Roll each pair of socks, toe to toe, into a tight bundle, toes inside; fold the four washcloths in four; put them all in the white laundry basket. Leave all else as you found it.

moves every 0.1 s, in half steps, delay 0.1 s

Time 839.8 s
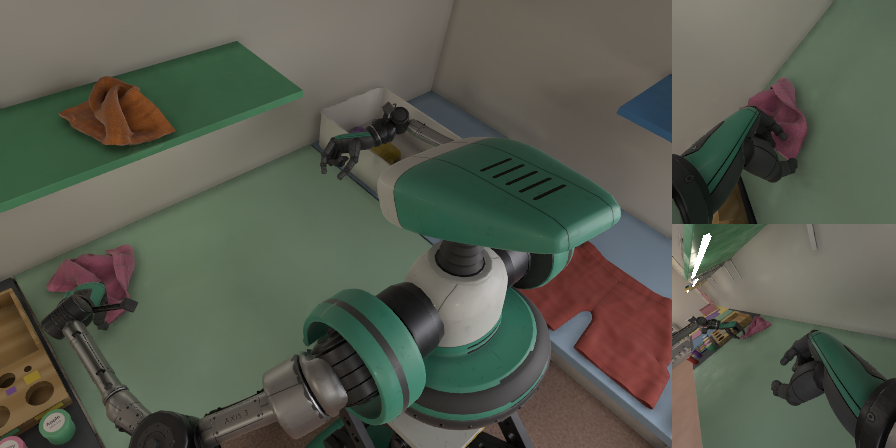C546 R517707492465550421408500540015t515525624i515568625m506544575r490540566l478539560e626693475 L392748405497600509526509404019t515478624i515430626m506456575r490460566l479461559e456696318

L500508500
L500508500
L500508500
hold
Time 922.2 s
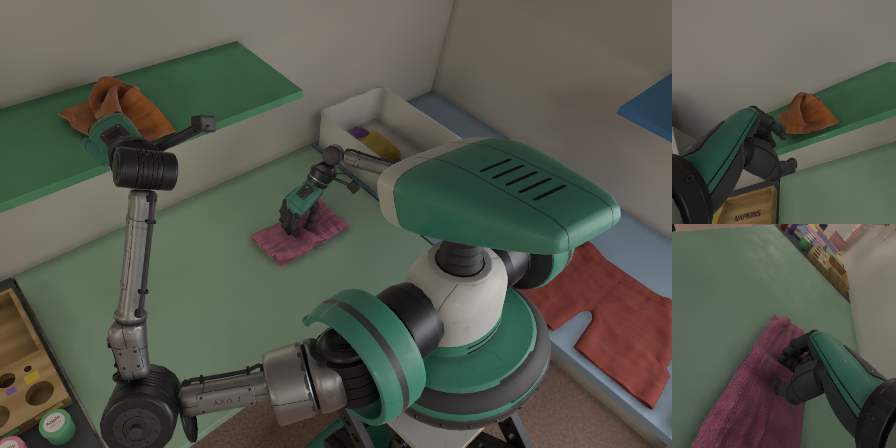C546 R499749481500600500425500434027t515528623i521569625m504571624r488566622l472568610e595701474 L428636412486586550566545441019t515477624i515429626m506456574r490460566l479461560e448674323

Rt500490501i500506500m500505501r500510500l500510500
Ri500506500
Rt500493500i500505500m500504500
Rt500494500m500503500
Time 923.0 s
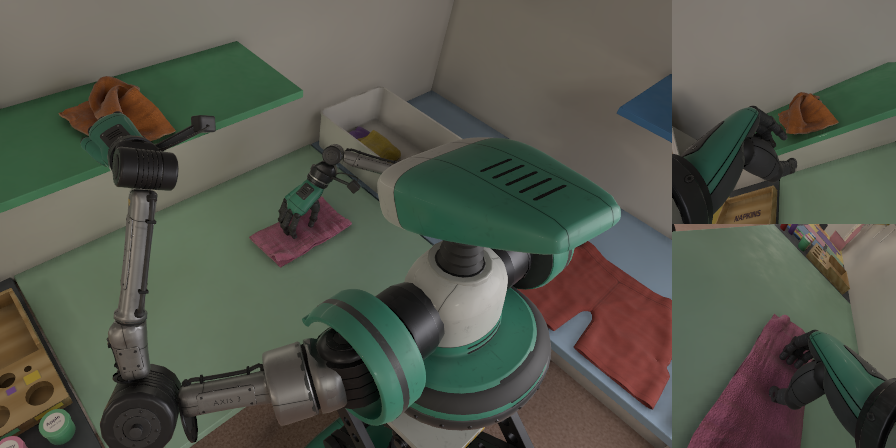C546 R500749481500600500425500434045t515516624i521577625m504576625r488576622l472578610e595701474 L428636412486586550566545441019t515477624i515429626m506456574r490460566l479461560e448674323

R500504500t502522495i500490498m500495499
Rt502518496i500490498m500494499r500497500l500498500
Ri500493499m500495500r500497500l500497500
Rt500503500i500496500m500496500r500496500l500496500
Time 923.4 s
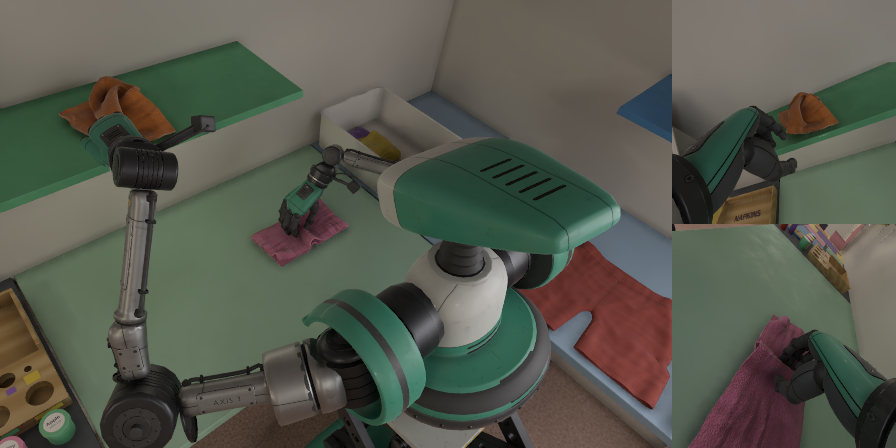C546 R499749481500600500425500434017t516537620i521568624m504571624r488571622l472573610e594701474 L428636412486586550566545441019t515477624i515429626m506456574r490460566l479461560e448674323

Rt499497502i500498501r500495500l500495500
R503504500t499495503i500500501m500498501
Rt499494503r500496500l500496500
hold
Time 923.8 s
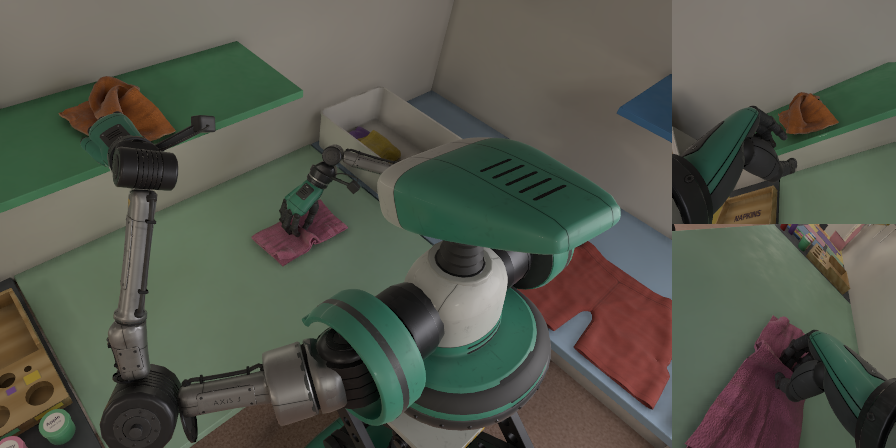C546 R499749481500600500425500434014t516537622i521565624m504568624r488566622l472568610e595701474 L428636412486586550566545441019t515477624i515429626m506456574r490460566l479461560e448674323

Rt500494501i500502500m500500501r499500500l501500500
R501504501t500492501i500503500m500502500r500504500l500504500
Rt500490501i500504501r500506500l500506500
Rt499491501i500504501m500502500
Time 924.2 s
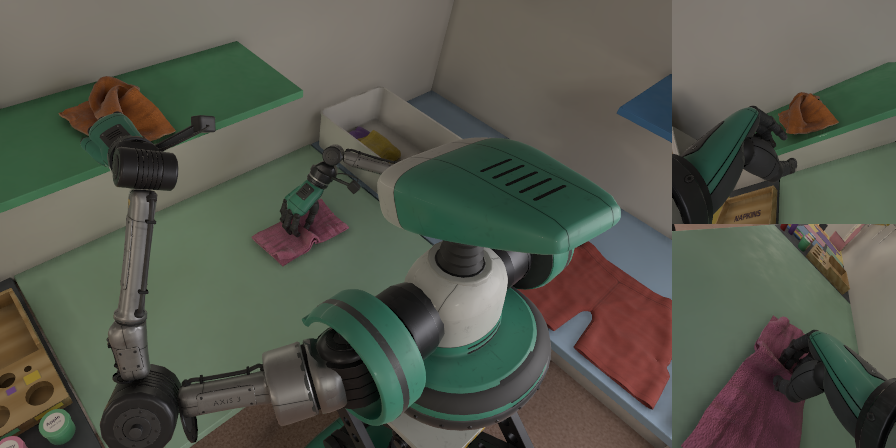C546 R500749481500600500425500434019t516532623i521566624m504567625r487565622l473567610e595701474 L428636412486586550566545441019t515477624i515429626m506456574r490460566l479461560e448674323

Rt499493501i500504501m500502501
Rt500498501i500500501m500499501r500499500l500499500
R500504500t500506499i500499500m500500501r500495500l500495500
Rt501514497i500494499m500498499
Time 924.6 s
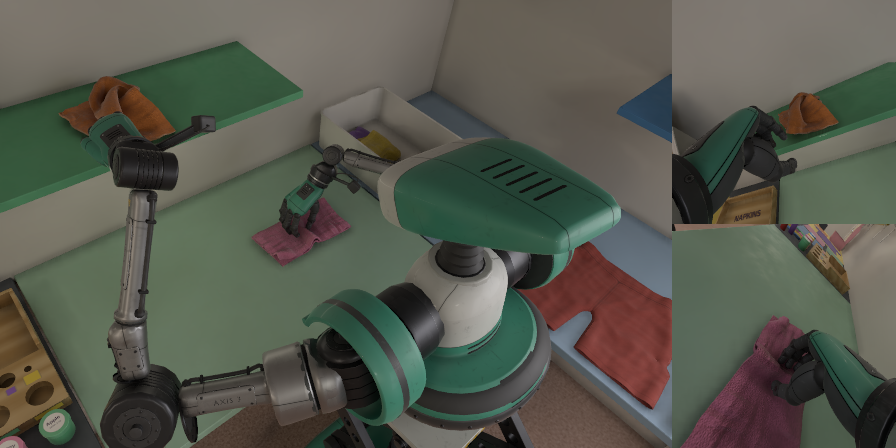C546 R500749481500600500425500434027t515525624i521568625m504568625r488569622l472571610e595701474 L428636412486586550566545441019t515477624i515429626m506456574r490460566l479461560e448674323

R500504500t502519495i500492498m500496499r500496500l500496500
Rt501515496i500492498m500496499
Rt501512496i500493498m500496499r500498500l501498500
Ri500493498m500496499r500497500l501497500
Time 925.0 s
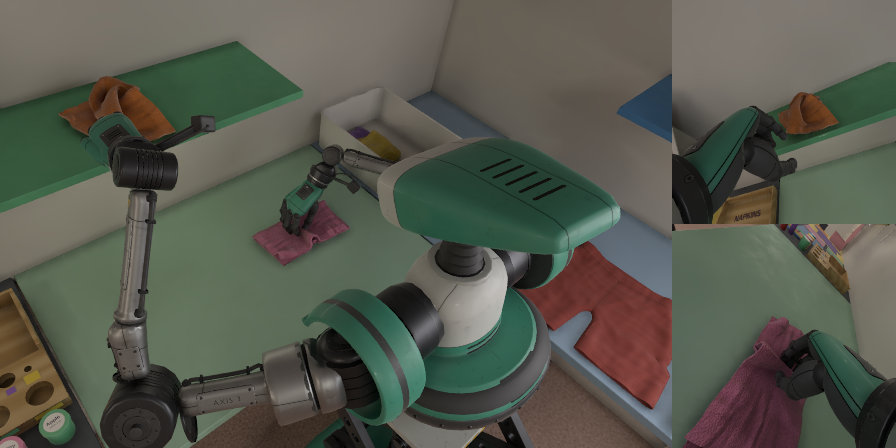C546 R499749481500600500425500434008t516541621i521562624m504565624r488564621l472566610e595701474 L428636412486586550566545441019t515477624i515429626m506456574r490460566l479461560e448674323

Rt501509497
Ri500493498r500498500
Rm500497499l500499500
R503504500t501507498m500497500r500498500l500499500
Rt500505498i500494499
Rt500504499l500499500
R500504500t500503499i500495499r500499500l500499500
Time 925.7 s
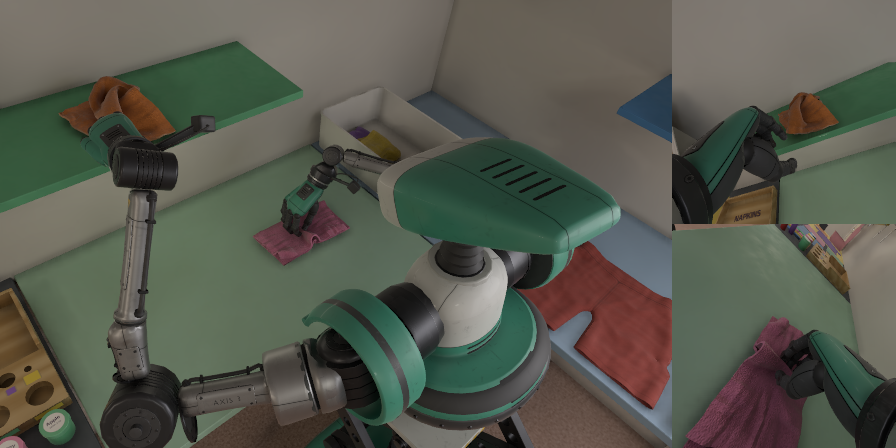C546 R500749481500600500425500434006t516541621i521561624m504563624r488560622l473562610e595701474 L428636412486586550566545441019t515477624i515429626m506456574r490460566l479461560e448674323

Rt500506498i499494498r500499500l500498500
Rt501511496i499492498m500496499
Rr500499500
Rt501511496m500496499
R501504501t501512496i500491497m500495499r500498500
Rl500499500
Rt501513495i500490497
Rm500495498
Rr500499500l500499500
R501504501
hold
Rr500499500
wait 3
Rt501513495
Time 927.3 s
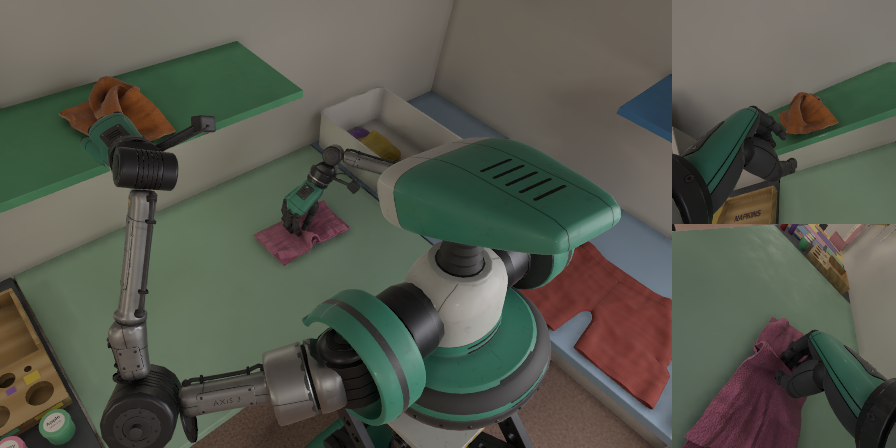C546 R499749481500600500425500434004t516542622i521561625m504562625r488557622l473558610e595701474 L428636412486586550566545441019t515477624i515429626m506456574r490460566l479461560e448674323

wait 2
R501490501i499489497m500494499
R501480501
R500474500t501514494m501494498r500499500l500499500
R500472500t501515494i500489496m501494497r500498500l500498500
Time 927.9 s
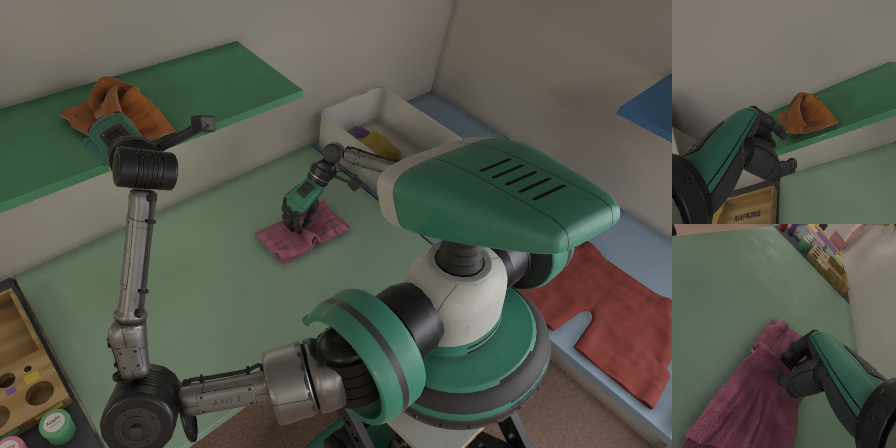C546 R500747481500600500425500434004t516541622i520560625m503561625r488557622l473558610e595701474 L428636412486586550566545441019t515477624i515429626m506456574r490460566l479461560e448674323

R500470500499500499500
R501472499m500494498
R500474500
R501472501
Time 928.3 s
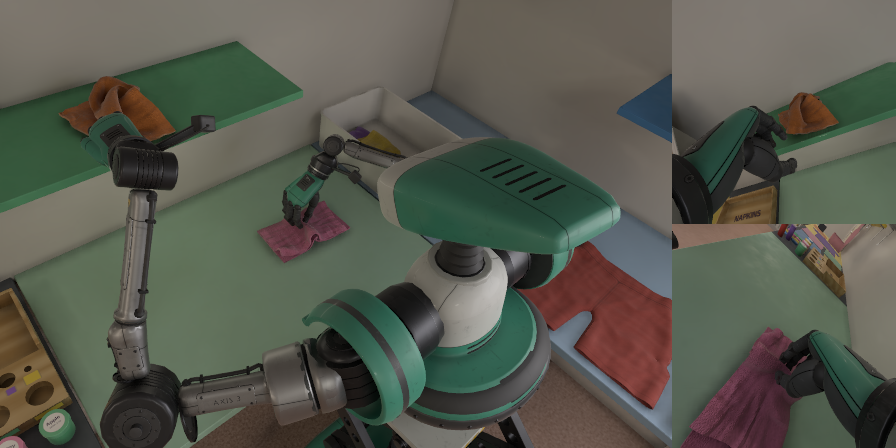C546 R500741481501600500425500434004t516541622i521560625m504561625r488555622l472557610e594699475 L428636412486586550566545441019t515477624i515429626m506456574r490460566l479461560e448674323

R500472500i499489496
R501474499
R500474500
R500474500
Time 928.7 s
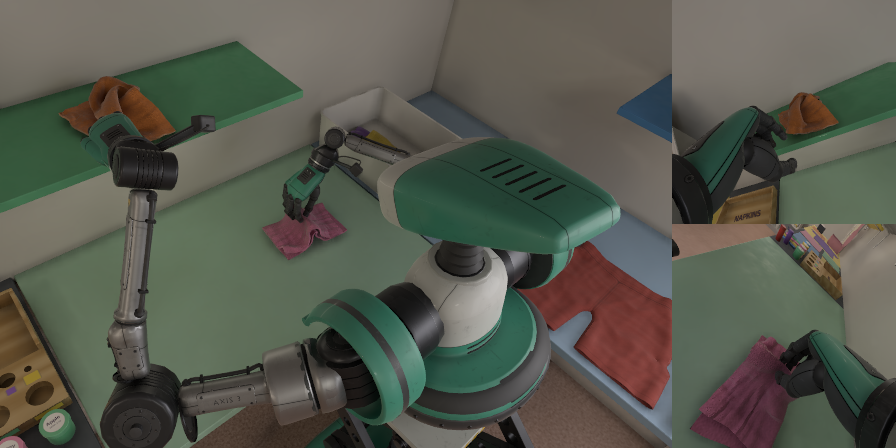C546 R500735481501600500425500434004t516541622i521560625m504560625r488555622l472557610e594697476 L428636412486586550566545441019t515477624i515429626m506456574r490460566l479461560e448674323

R500472500
R500474500
R500484500
hold
